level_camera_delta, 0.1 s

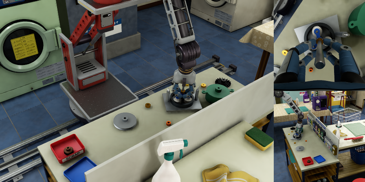R 210 838 1067, 4 98 20, 99 0 -17, 19, tips 18 -16 147, 18 19 146, -18 8 143, -18 -7 143. Base. Camera 911, 0 61 79, 100 0 0

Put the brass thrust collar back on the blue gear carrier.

R500500500500500500511t500493500i500506500m500510502r500489502
